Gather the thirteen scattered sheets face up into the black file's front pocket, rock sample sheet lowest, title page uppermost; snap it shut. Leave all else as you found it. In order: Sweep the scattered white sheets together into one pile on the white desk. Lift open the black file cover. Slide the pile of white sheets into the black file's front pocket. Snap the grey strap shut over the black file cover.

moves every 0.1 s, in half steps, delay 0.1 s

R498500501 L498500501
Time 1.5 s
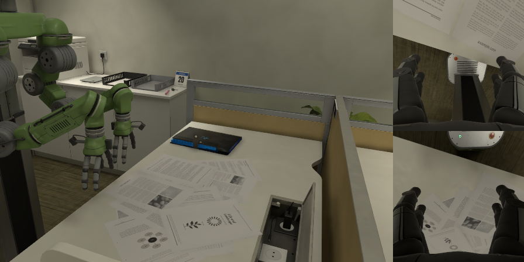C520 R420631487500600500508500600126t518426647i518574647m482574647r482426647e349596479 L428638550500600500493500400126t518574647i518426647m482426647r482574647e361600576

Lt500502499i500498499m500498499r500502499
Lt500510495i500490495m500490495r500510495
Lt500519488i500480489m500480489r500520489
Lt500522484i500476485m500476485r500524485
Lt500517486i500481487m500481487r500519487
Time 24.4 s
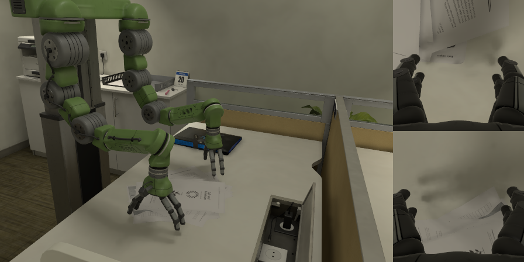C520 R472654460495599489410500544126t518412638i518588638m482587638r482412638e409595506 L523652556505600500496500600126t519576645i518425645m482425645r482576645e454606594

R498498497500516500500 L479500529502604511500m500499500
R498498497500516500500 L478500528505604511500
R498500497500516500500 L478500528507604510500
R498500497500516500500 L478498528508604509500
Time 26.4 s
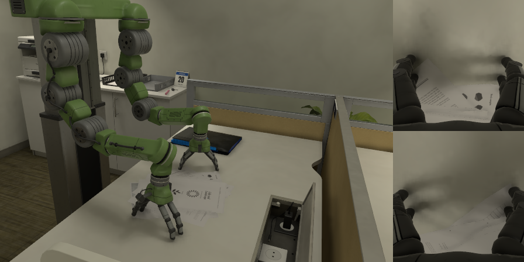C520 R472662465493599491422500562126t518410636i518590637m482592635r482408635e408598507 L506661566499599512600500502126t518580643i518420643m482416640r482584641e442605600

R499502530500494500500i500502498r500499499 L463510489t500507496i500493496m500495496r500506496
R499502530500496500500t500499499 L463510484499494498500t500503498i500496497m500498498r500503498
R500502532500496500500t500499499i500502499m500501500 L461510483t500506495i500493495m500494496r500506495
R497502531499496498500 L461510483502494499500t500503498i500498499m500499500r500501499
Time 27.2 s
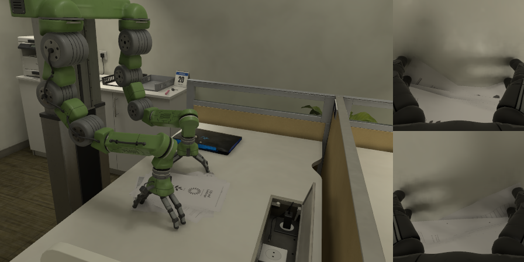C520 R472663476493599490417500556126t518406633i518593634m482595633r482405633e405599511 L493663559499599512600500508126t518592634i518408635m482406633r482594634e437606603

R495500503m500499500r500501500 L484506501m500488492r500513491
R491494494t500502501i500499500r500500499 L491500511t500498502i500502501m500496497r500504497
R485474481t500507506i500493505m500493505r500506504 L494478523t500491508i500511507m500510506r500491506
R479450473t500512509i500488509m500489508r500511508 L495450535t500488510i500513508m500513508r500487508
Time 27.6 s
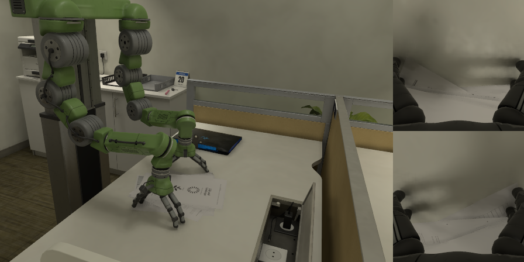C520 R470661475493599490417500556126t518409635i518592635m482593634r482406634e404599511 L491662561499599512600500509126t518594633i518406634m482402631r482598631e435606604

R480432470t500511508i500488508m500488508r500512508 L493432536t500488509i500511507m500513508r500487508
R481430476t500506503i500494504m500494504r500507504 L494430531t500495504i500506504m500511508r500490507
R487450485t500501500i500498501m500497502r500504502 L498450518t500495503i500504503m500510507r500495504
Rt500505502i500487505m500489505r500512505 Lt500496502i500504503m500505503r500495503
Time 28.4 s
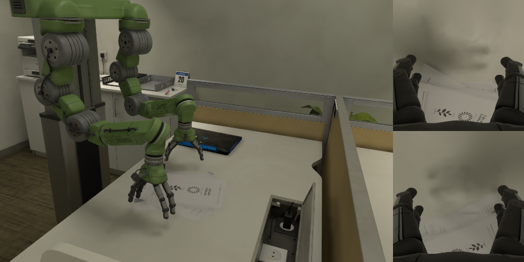C520 R467648470493599490417500556126t518421644i518577645m482577645r482422644e403595511 L491649567499599512600500509126t518578644i518423644m482423644r482577644e432601607

Ri500505498r500497499 Lt500502499i500497499m500496499r500504499
R501506502500494500500t500501500i500501499m500501499r500501500 L499504498500504500500t500499501i500500501m500500501r500500501
R506520501500484500500t500501500r500501500 L501514497500508500500
R510526500500470500500 L501518494500516500500
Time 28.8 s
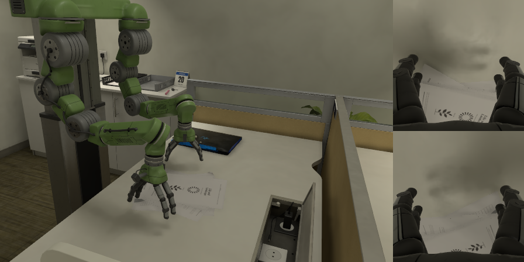C520 R467650470494599490415500552126t518421644i518579644m482579643r482422644e403595511 L491650567499599513600500507126t518578645i518423645m482423645r482578645e432602606

R514516500500454500500 L503512491499526498500
R517508500499444498500 L502508489499534498500
R519510499499442498500 L502510489500534500500
R514522500500450500500 L503522491500530500500
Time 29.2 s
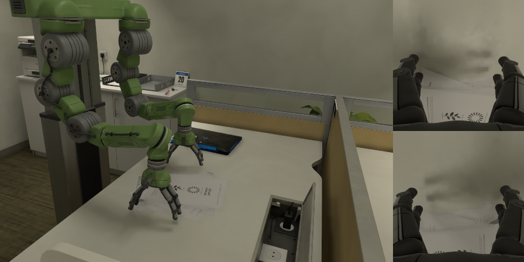C520 R471653470498599488402500519126t518421644i518579644m482579643r482421644e403596511 L492653564502599513599500486126t518577645i518423645m482423645r482577645e433602606

R512534499500464500500 L503534493500522500500
R507536500499480498500 L501538497500512500500
R501530502 L499528498
R499516503t500499500i500501500m500501500r500499500 L499516498t500501499i500499499m500499499r500501499
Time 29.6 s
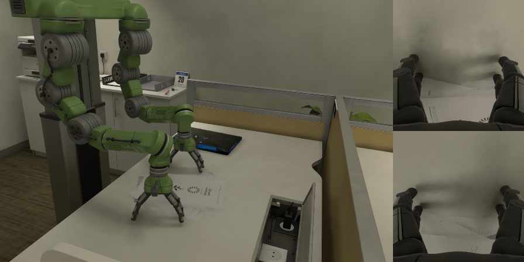C520 R473660470500599488400500501126t518421644i518579644m482579643r482421644e404598511 L492660563503599513597500476126t518577645i518423645m482423645r482577645e433604606

R501506504 L499508498499502498500
R502504506t500497498i500503498m500503498r500496498 L498506497t500503498i500496498m500496498r500504498
R506504508500502500500m500503498 L502506492500502500500t500503498i500496497m500496497r500504497
R508504512500504500500t500496498i500503498m500504498r500495497 L504508488500504500500t500503498i500496497m500496497r500504497
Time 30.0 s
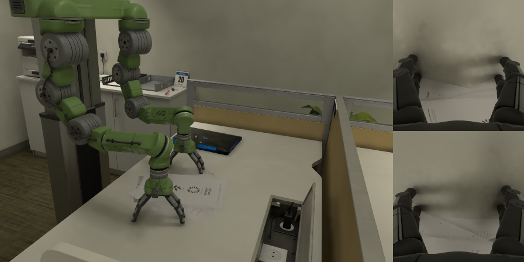C520 R474661471500599488400500502126t518419642i518581642m482583641r482418642e404598511 L492660562504599512597500474126t518580643i518421644m482419643r482581643e433605606

R507504514500506500500t500496498i500503498m500504498r500495497 L504508485t500505497i500495497m500494496r500506496
R507504514500506500500t500496497i500504497m500504497r500495496 L501508484500504500500t500503498i500497498m500497498r500504498
R507504514t500497497i500504497m500504497r500495496 L502506482500504500500t500506496i500494496m500494496r500507495
R509504516500504500500m500502498 L501506480500506500500m500497497r500504497
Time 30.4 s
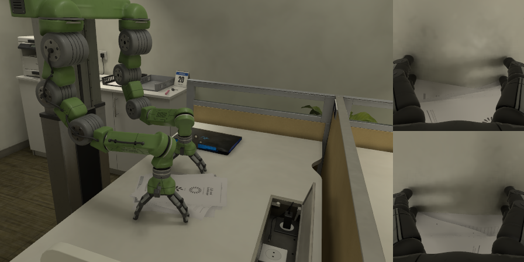C520 R476662473500599488400500506126t518414639i518586640m482588638r482412638e405598511 L494662559504599512596499471126t518585640i518416640m482412638r482588638e435605604

R510504515500504500500t500496498i500504497m500504497r500495496 L501508480t500507495i500492495m500494495r500507494
R510504515500506500500t500495497i500505496m500504496r500495495 L502506479500504500500t500504497i500496497m500497497r500504496
R509504516t500495496i500505496m500505495r500494495 L501506477500506500500t500507495i500492495m500493495r500508494
R507504514502504499500t500496497i500505497m500504496r500495496 L501506477t500504496i500495496r500507495
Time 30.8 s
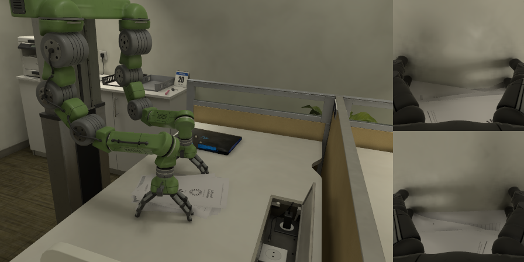C520 R478663476499599487400500509126t518409636i518591636m482592634r482409635e406598511 L494663554505599511595499468126t518592635i518409636m482407634r482592634e437605602

R507504514502504499500t500496496i500505497m500506495r500492494 L499508477500504500500t500506494i500492495m500490493r500512492
R507504514500504500500t500497497i500504498m500508495r500491494 L500508478500504500500t500503497i500496497m500492494r500509493
R505504511t500498498m500508494r500491493 L500506486t500504497i500495497m500491493r500510492
R502502503500502500500m500508494r500491493 L501502494500502500500m500492494r500508493
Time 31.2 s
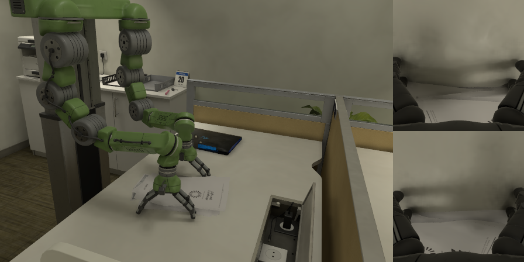C520 R480663479499599488401500511126t518405632i518596633m482595633r482405633e407598511 L495664550505599511594500466126t518598630i518402632m482400630r482600630e439605599

R498498494 L502498506m500493494r500508493
R495484482t500505504i500495502m500496502r500503502 L506482520t500494505i500507504m500506504r500495503
R496458469t500511509i500489507m500489508r500512508 L510456532t500488509i500513508m500515510r500487508
R495436465t500512509i500488508m500488508r500512508 L509438535t500488510i500513509m500513509r500487509
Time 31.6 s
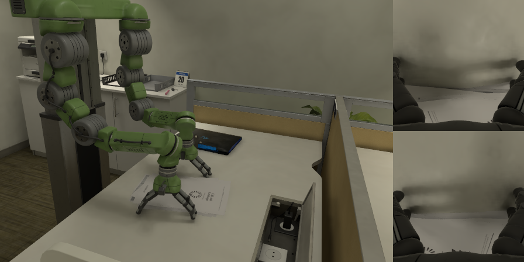C520 R479660475499599488401500512126t518410636i518591635m482592635r482408635e408597510 L496660553505599511594500465126t518593634i518407634m482403632r482596632e438605601

R493428468t500510507i500489508m500490507r500510507e508470490 L509430530t500489508i500511508m500512508r500488508e499490503
R495442479t500504503i500495503m500494504 L508442522t500492506i500506504m500510506
R498468489t500502502i500496503m500495503r500505503 L504468509t500497503i500507504m500508505r500493505
Rt500500499i500495502m500495502r500505502 Lt500498502m500506504r500494504
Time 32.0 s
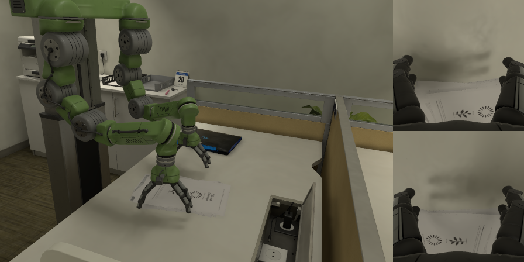C520 R478648470499599488401500512126t518418643i518582642m482582642r482418642e409593509 L498649558505599511594499465126t518582642i518417642m482416640r482585640e438603601

Rt500508503i500485506m500486506r500515506 Lt500501499i500502501m500501500r500498501
Rt500501500i500498501m500498501r500502501 Lt500494502i500509504m500508504r500491504
R501506504500502500500t500507503i500492503m500491503r500509503 L499502498500498500500t500496502i500504503m500504503r500495503
R504518509500504500500t500497499i500507497m500506497r500493497 L500512490500492500500m500503502
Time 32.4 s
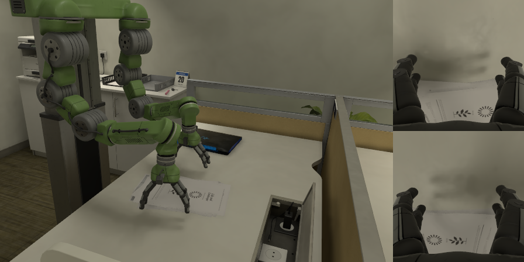C520 R479649470499599488401500512126t518423644i518574646m482574646r482426646e409593509 L498649557505599511594500466126t518578644i518424645m482422644r482577645e438603601

R507528517500508500500t500497499 L501520480500484500500t500498501m500502501r500499501
R511528524499510498500 L501524470500478500500t500494502i500512504m500511504r500489504
R513528525499512498500 L503526469500476500500t500501500i500501500m500501501r500499500
R510534522500508500500r500499500 L502534474500480500500t500501500i500498499r500502499
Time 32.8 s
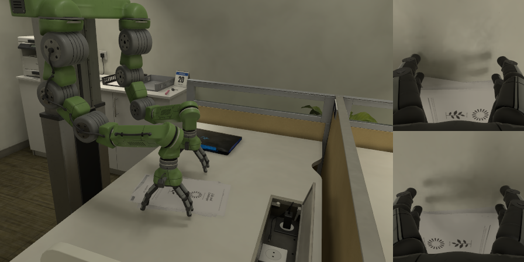C520 R481655474498599488402500519126t518420643i518579643m482579643r482420643e410595509 L498654552503599512598500479126t518574646i518429648m482428647r482571647e442604598

R505536514500506500500m500501500 L500536486500488500500
R502528506 L498528494
R498518504t500499500i500501500m500501500 L497516499t500501499i500498499m500498499r500502499
R499506506 L498508501499500498500i500498499
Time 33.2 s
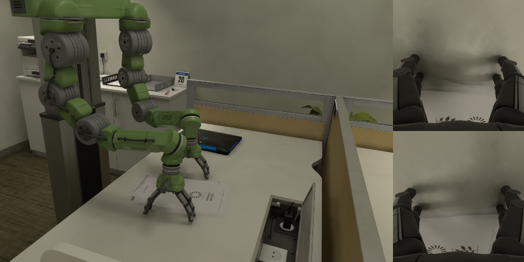C520 R482660476497599488402500521126t518419643i518580643m482581643r482420643e411597510 L498660550502599513599500484126t518576645i518424646m482423645r482576645e443605596

R500504510t500497498i500504498m500503498r500497498 L497506499t500504498i500496498m500497498r500504498
R502506513i500503498m500503498r500496497 L498508497t500504498i500496498m500497498r500505498
R504506517500498500500t500497497i500504497m500503497r500495496 L498508494t500502499i500498498m500499499r500503498
R504506517t500496497i500504497m500504497r500494496 L498508494t500505497i500495496m500496497r500506496
